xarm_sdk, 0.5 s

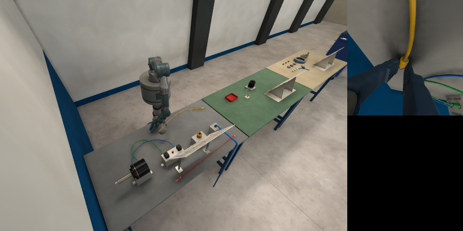R 472 -279 20, -4 -61 -79, 100 -7 0, 15. Base. Camera 1365 -582 1196, -59 36 -72, 50 86 2
arm.set_servo_cartesian([471.7, -279.1, 20.0, 179.7, 37.6, 85.8])
arm.set_gripper_position(140)
base.move(0.0, 0.0, 0.0)

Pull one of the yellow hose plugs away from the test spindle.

arm.set_servo_cartesian([472.4, -277.0, 20.1, 179.6, 37.6, 85.8])
arm.set_gripper_position(0)
base.move(0.0, 0.1, 0.0)
